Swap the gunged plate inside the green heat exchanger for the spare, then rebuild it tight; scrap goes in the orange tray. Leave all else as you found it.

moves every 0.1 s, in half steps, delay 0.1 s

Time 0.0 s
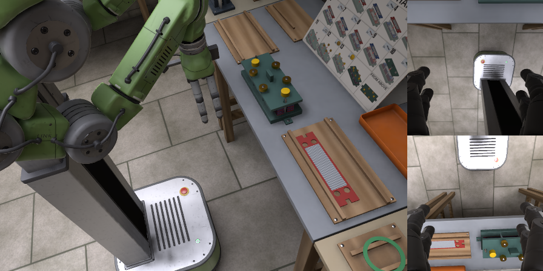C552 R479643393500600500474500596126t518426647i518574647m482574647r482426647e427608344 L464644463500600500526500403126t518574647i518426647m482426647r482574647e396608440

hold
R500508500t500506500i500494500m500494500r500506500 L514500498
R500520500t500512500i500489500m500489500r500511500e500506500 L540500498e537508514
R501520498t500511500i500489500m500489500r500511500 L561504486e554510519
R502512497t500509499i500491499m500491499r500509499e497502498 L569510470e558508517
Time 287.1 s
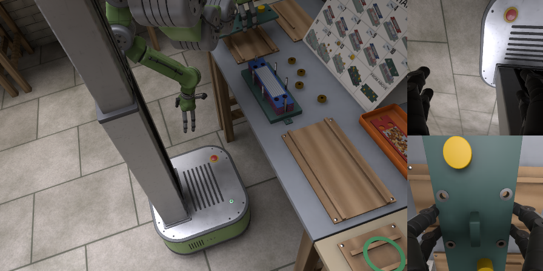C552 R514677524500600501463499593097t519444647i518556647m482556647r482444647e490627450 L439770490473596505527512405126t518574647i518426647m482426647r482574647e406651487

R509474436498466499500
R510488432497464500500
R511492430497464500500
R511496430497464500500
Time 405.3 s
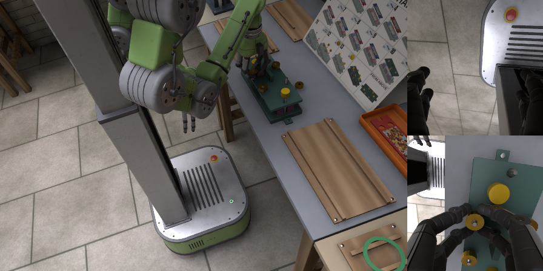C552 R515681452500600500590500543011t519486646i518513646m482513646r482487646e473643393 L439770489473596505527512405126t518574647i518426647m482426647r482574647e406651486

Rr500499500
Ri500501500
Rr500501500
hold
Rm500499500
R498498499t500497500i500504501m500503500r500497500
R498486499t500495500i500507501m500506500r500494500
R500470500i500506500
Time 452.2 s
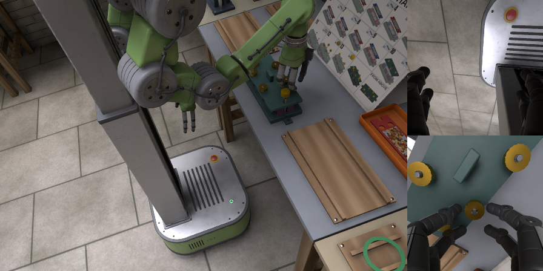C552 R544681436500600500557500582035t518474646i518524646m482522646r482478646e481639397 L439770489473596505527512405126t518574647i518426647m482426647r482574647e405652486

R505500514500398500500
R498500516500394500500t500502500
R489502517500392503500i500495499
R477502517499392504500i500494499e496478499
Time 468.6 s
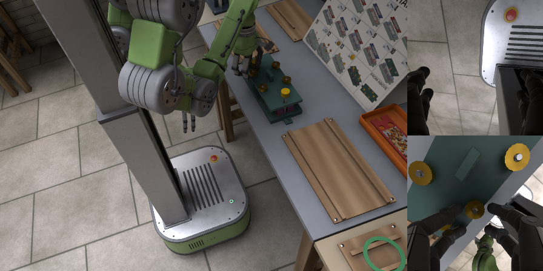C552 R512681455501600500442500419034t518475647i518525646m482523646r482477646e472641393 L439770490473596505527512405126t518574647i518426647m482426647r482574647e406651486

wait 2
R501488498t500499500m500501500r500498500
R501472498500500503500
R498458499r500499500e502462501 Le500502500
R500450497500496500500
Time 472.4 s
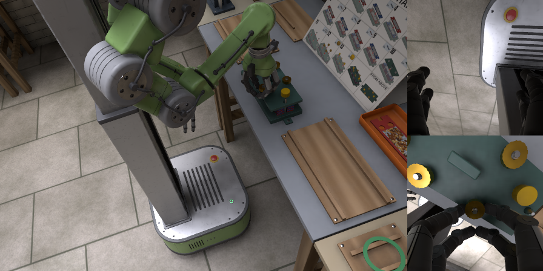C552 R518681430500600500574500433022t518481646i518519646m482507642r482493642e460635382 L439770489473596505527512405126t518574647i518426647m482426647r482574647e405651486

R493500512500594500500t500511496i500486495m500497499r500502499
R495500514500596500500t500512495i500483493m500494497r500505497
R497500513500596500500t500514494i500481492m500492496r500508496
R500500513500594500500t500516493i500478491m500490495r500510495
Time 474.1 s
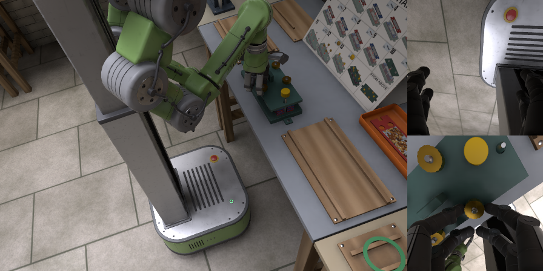C552 R517681435500600500465500406028t518478647i518522646m482509643r482490643e464642384 L439770489473596505527512405126t518574647i518426647m482426647r482574647e405652486

Rt500499500m500510502r500492502
Rm500511503r500490503
R501500498500494500500m500510503r500491503
R499500494500462500500m500506502r500494502
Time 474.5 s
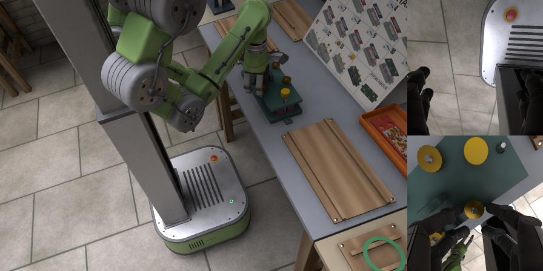C552 R517681435500600500465500406031t518476647i518524646m482519645r482482645e464642384 L439770489473596505527512405126t518574647i518426647m482426647r482574647e405652486

R497500488500428500500m500504501r500496501
R499500484500410500500
R501500486500406500500
R504500485500406500500
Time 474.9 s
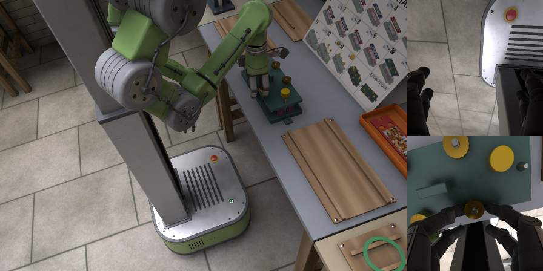C552 R516681432500600500524500403031t518476647i518524646m482523646r482477646e461639382 L439770489473596505527512405126t518574647i518426647m482426647r482574647e405652486

R505500486500406500500
R509500489500406500500
R510500490500412500500t500503500i500498500m500498500r500502500
R508500493500444500500t500505500i500496500m500496500r500504500
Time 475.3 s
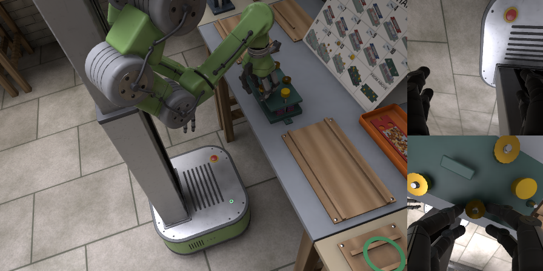C552 R518681430500600500575500433031t518477647i518523646m482524646r482477646e460635382 L439770489473596505527512405126t518574647i518426647m482426647r482574647e405652486

R502500497500478500500i500496500
Rt500504500i500496500m500496500r500504500
Rt501500500i500501500m500496500r500504500
Rt500506498i500492497m500493498r500507498
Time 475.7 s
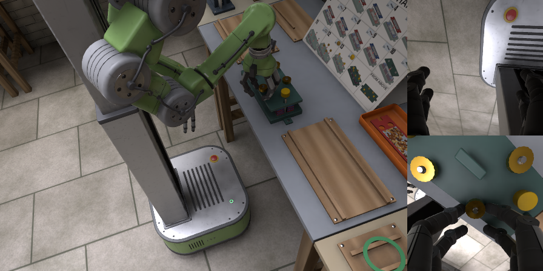C552 R518681429500600500585500447025t518480647i518521647m482519646r482481646e460634382 L439770489473596505527512405126t518574647i518426647m482426647r482574647e405652486

Rt500517493i500476490m500479491r500520491
Rt500526487i500464481m500468482r500531482
R500500500500506500500t500528486i500462479m500472483r500528483
R496498505500538500500i500463481m500479488r500521488
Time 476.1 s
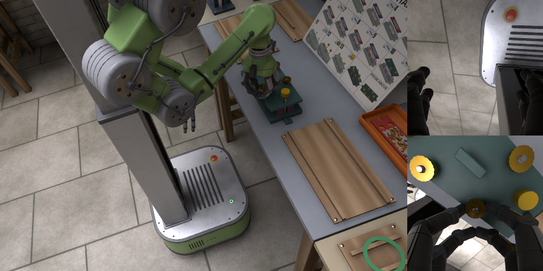C552 R518682429500600500584500446020t518483646i518519645m482505640r482495640e460634382 L439770489473596505527512405126t518574647i518426647m482426647r482574647e405652486

R493498509500572500500t500525488i500465482m500481490r500519490
R493498512501592498500t501524489i500467484m500482491r500518491
R496498515500596497500t501523490i500468485m500483492r500517492
R499498514500596500500t501522490i500470486m500485492r500515492
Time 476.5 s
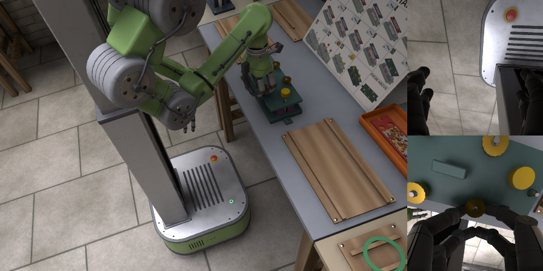C552 R516681431500600500548500412020t518482646i518518645m482505641r482495641e460636382 L439770489473596505527512405126t518574647i518426647m482426647r482574647e405652486

R501498516500598500500t501521491i500473488m500487493r500513493
R502500514500598500500t501517493i500478491m500491496r500509496
R503500512500590500500t501516494i500479492m500493497r500507497
R502500507500558500500t501513495i500483493m500496498r500504498
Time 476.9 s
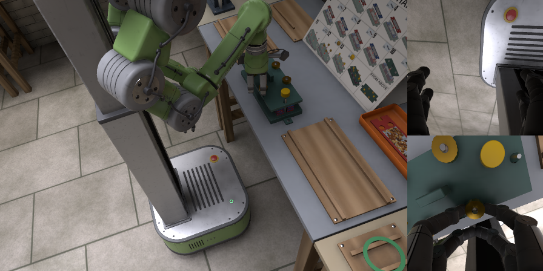C552 R516681434500600500481500402020t518482646i518518646m482506642r482494642e463641383 L439770489473596505527512405126t518574647i518426647m482426647r482574647e405651486

R499500502t501514495r500505498
Ri500483494r500504498
Rt501513495i500484494m500496498
Rt500510497i500488496m500497499r500503499
Rt500503499i500496499m500499500r500501500
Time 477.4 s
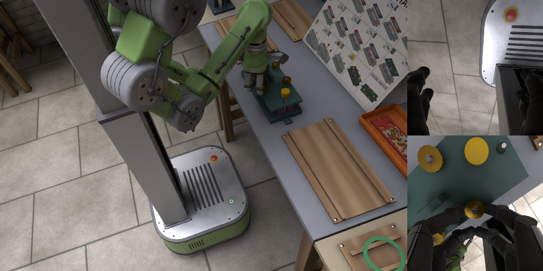C552 R517681435500600500465500406022t518481647i518519646m482507643r482493643e464642384 L439770489473596505527512405126t518574647i518426647m482426647r482574647e405652486

Rt500499500i500501500m500501500r500499500
Rt500499500i500501500m500501500r500499500
Rt500499500i500502500m500502500r500498500
Rt500498500i500502500m500502500r500498500
Rt500496500i500505500m500508501r500492501
Rt501495499i500504500m500511502r500489502
Rt501495500i500502500m500512503r500488503
Rr500491503
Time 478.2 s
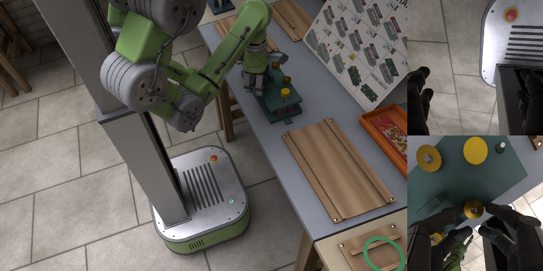C552 R516681435500600500465500406031t518476647i518523646m482514644r482486643e464642384 L439770489473596505527512405126t518574647i518426647m482426647r482574647e405652486

R500500500500494500500t500501500m500505502
R499500494500462500500t500502500m500503501r500497501
R499500489500428500500
R499500484500410500500t500502500
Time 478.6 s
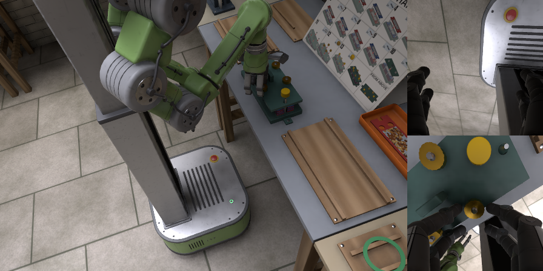C552 R516681434500600500475500403033t519475646i518524646m482522646r482477646e463641384 L439770489473596505527512405126t518574647i518426647m482426647r482574647e405652486

R502500484500406500500t500501500m500501500
R504500485500404500500
R505500486500406500500
R509500489500406500500
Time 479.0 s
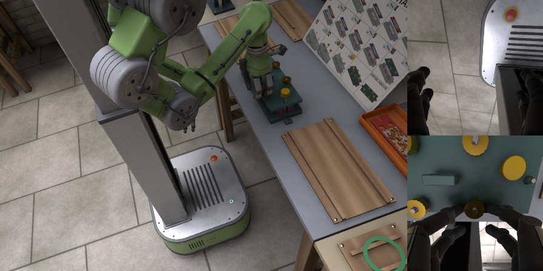C552 R517681431500600500541500409031t519477646i518524646m482524646r482477646e461637382 L439770489473596505527512405126t518574647i518426647m482426647r482574647e405652486

R510500490500412500500t500502500i500498500m500497500r500502500
R508500493500444500500t500504500i500496500m500495500r500505500
R502500497500478500500t500504500
Rt500504500i500496500m500495500r500505500
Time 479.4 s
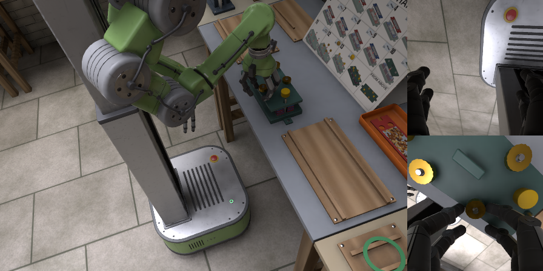C552 R518681429500600500584500446028t519478646i518522646m482521646r482478646e460633382 L439770489473596505527512405126t518574647i518426647m482426647r482574647e405652486

Rt500504499i500494498m500494498r500506498
Rt500514495i500479492m500480492r500520492
Rt500523489i500466483m500469483r500531483
Rt500526487i500462479m500470482r500530482
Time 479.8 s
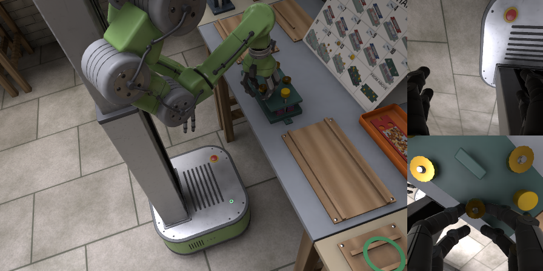C552 R518681429500600500585500447023t519482646i518520646m482512644r482488644e459633382 L439770489473596505527512405126t518574647i518426647m482426647r482574647e405652486

R500498500500506500500i500463480m500478487r500522487
R495498504500538500500t500523489i500466483m500480490r500519490
R491498508500574500500t500522490i500468485m500482491r500518491
R491498511500592500500t500521491i500469486m500483492r500517492
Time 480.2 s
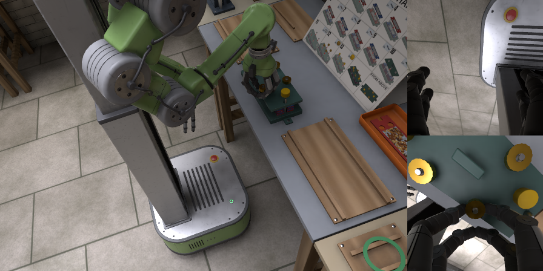C552 R518682430500600500579500439020t518483646i518519646m482505641r482495641e460634382 L439770489473596505527512405126t518574647i518426647m482426647r482574647e405652486

R493498512500588500500t500520492i500471487m500485492r500515492
R497498508501558498500t501518493i500473489m500487494r500513494
Rt501516494i500478491m500490495r500510495
R506498502500504500500t502513495i499482493m500493497r500507497
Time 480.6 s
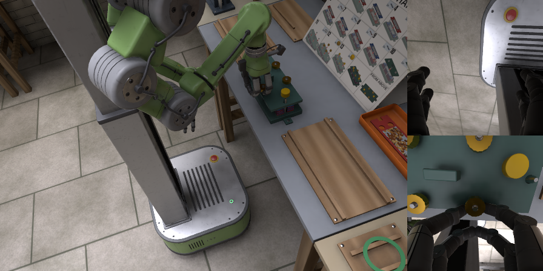C552 R515681431500600500534500406019t517483646i518518646m482505642r482495642e460637382 L438770489473596505527512405126t518574647i518426647m482426647r482574647e405651486

Rt502511496i499485495m500497499r500504499
Rt502509497i499488496m500499500r500501500
Rt501506498i499492498m500500499r500500499
R507500501t500502499i500497499m500499499r500501499
Rt499500500i500500499m500499500r500501500
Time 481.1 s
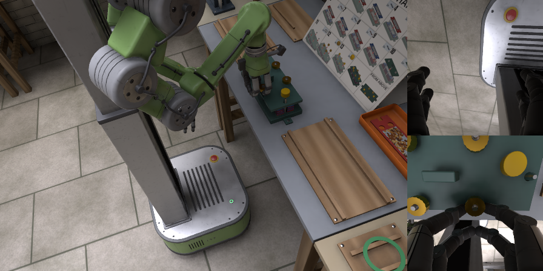C552 R516681432499600500532500405021t517482647i518519646m482507643r482493643e461637382 L439770489473596505527512405126t518574647i518426647m482426647r482574647e405652486

Rt500499500i500501500m500501500r500499500
Ri500501500
Rt500498500i500502500m500502500r500498500
Rt500495499i500505500m500508501r500492501
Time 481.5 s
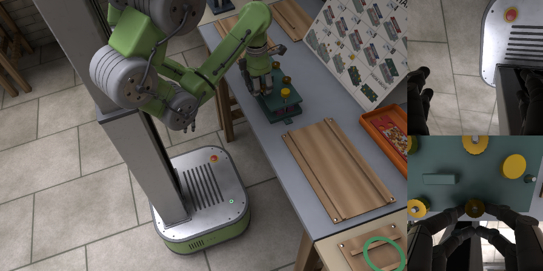C552 R516681432500600500532500405025t517480647i518520646m482508643r482492643e461637382 L439770489473596505527512405126t518574647i518426647m482426647r482574647e405652486

Rt501494499i500506500m500513502r500487502
Ri500503500m500513503r500487503
Rt501500500m500509502r500491502
Ri500499500m500505502r500495502
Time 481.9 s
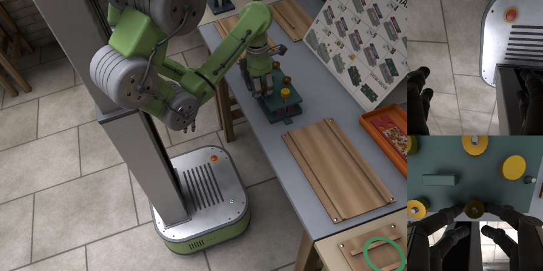C552 R516681432500600500532500405035t518474646i518525647m482519645r482481645e461638382 L439770489473596505527512405126t518574647i518426647m482426647r482574647e405652486

Rm500503501r500497501
hold
hold
R500486500m500501500r500499500
R500470500m500501500
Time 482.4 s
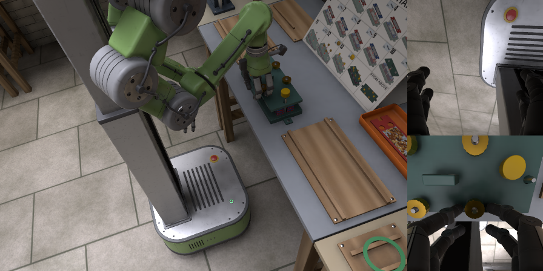C552 R516681432500600500532500405033t518475646i518525646m482524647r482476647e461637382 L439770489473596505527512405126t518574647i518426647m482426647r482574647e405652486

R500456500500502500500i500501500
R500450503500506500500
R507464511500524500500
R514484521500544500500
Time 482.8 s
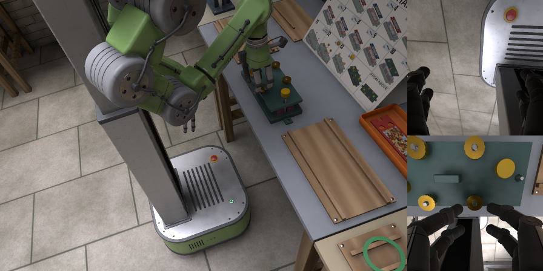C552 R517672432500600500529500404034t518475646i518525647m482525647r482475647e462632383 L439770489473596505527512405126t518574647i518426647m482426647r482574647e405652486

R523496536500570500500
R529500545500590500500e540508536
R530500549500600500500e542496537
R532500550500602500500e539492538 Le503500500
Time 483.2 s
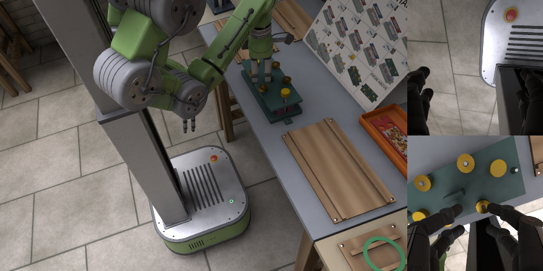C552 R521671439500600500484500401034t518475646i518525647m482525647r482475647e468634388 L439770489473596505527512405126t518574647i518426647m482426647r482574647e405651486

R532500550501606498500e539496541
R532498550501606498500e538498539
R532498550501606498500e538496539
R532500550501604498500e535494540
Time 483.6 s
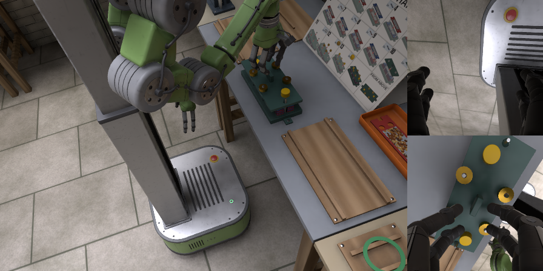C552 R527671449500600499421499439034t518475646i518525647m482525647r482475647e477632397 L439770489473596505527512405126t518574647i518426647m482426647r482574647e406651486

R529500548501600498500e535494540
R527500544501592498500e532494534
R520504533501572498500e525500527
R514512521501548498500e513508515
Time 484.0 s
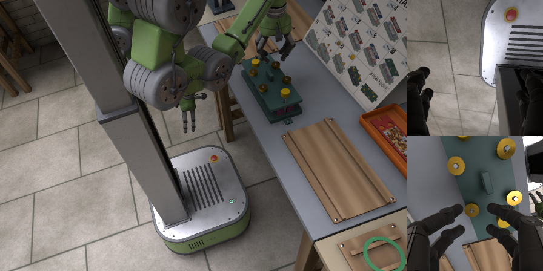C552 R534671459500600499400500506034t518475646i518525647m482525647r482475647e484631405 L439770490473596505527512405126t518574647i518426647m482426647r482574647e406651486

R505530509503524500500
R502544501
R500542497501502498500
R500530497t500502500i500497500m500497500r500503500
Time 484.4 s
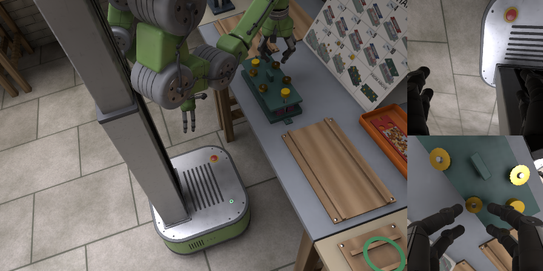C552 R536677463499600500404500528034t518475646i518525647m482525647r482475647e486634407 L439770490473596505527512405126t518574647i518426647m482426647r482574647e405652486

R498516499t500504500i500495500m500495500r500505500
Rm500495500r500505500
Rt500504500i500495500m500495500r500505500
Rt500499500i500495500m500495500r500504500
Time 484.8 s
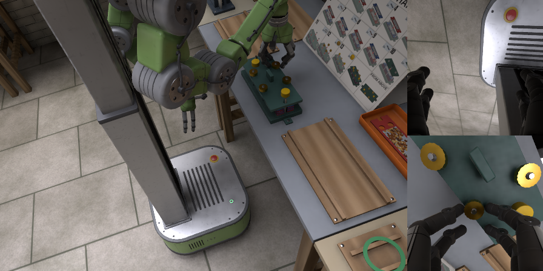C552 R536681463500600500404500529028t518478646i518522647m482521647r482479647e485637407 L439770489473596505527512405126t518574647i518426647m482426647r482574647e405652486

Rt500505498i500492497m500492497r500508497
Rt500516494i500478491m500479491r500522491
Rt500526488i500466482m500468482r500532482
Rt500527487i500464480m500472483r500528483
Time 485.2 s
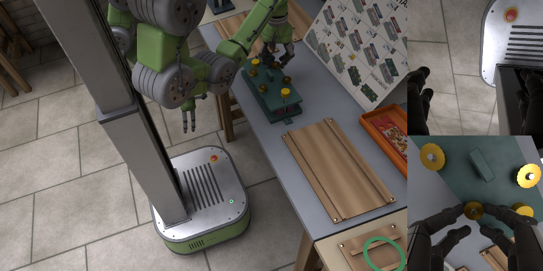C552 R536681462500600500404500529023t518479646i518518646m482511643r482490644e485637407 L439770490473596505527512405126t518574647i518426647m482426647r482574647e405652486

Rt500526488i500466482m500479488r500521488
R500498500t500521491i500471486m500485492r500516492
Rt500524490i500468484m500481490r500519490
Rt500526488i500464480m500478487r500522486
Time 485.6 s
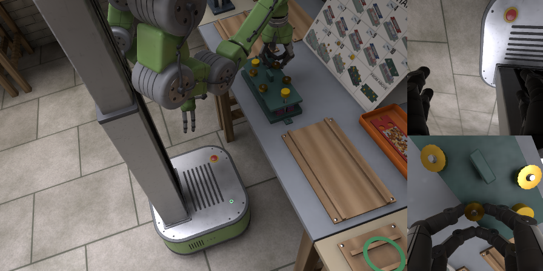C552 R536681462500600500404500529021t518481645i518518646m482505641r482495642e485637407 L439770489473596505527512405126t518574647i518426647m482426647r482574647e405652486

R502498501500506500500i500463480m500477487r500523486
R506498499500536500500i500464480m500478487r500522486
R510498497500568500500t500524489i500466482m500479488r500521488
R512498494501586498500t500523490i500467483m500481489r500520489
R511498493501588498500t500522490i500468484m500482490r500519489
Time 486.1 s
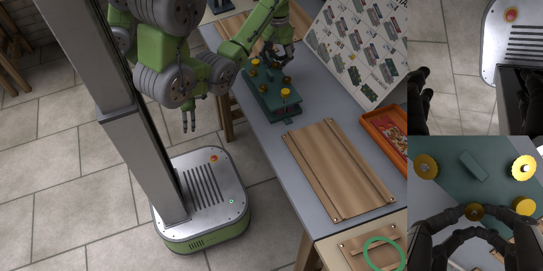C552 R537681461500600500418500558020t518481645i518518646m482505642r482495642e486639407 L439770489473596505527512405126t518574647i518426647m482426647r482574647e405652486

R510498490501590498500t500522491i500469485r500518490
R509498489500590500500t500521491m500483491r500517490
R507498488500590500500i500470485m500484491e502506497
R505498486500590500500t500520491i500471486r500516491e498502493
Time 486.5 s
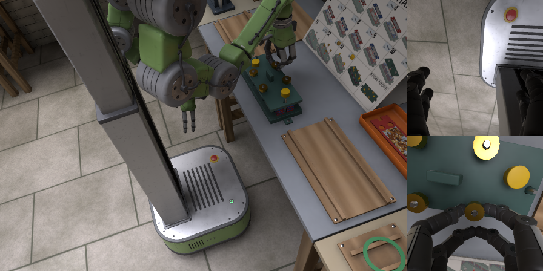C552 R538681459500600500469500595020t518481646i518518646m482505642r482495642e487641407 L439770489473596505527512405126t518574647i518426647m482426647r482574647e405652486

R501498486500590500500t500519492i500472487m500485492r500515492e496500492
R501498486500584500500m500486492r500514492e493500492
R500498490501554498500i500473488m500486493
Rt500518493m500487493r500514493
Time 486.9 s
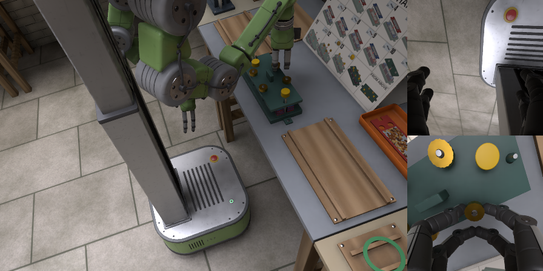C552 R539681457499600500523500597021t518481646i518518646m482505642r482495642e486642406 L439770490473596505527512405126t518574647i518426647m482426647r482574647e405652486

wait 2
Rt500509497i500486495m500493497r500507497
Rt500500499i500499500m500499500r500501500
Rt500499500i500501500m500501500r500499500
Rt500499500i500501500m500501500r500499500
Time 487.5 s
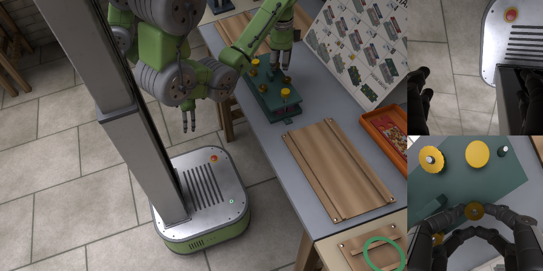C552 R539681457500600500532499595024t519480646i518520647m482506643r482494643e486642405 L439770490473596505527512405126t518574647i518426647m482426647r482574647e405651486

Rt500499500i500501500m500502500r500498500
Rt500498500i500502500m500502500r500498500
Rt500496500i500503500m500503500r500497500
Rt500498500i500503500
Rt500501500i500503500
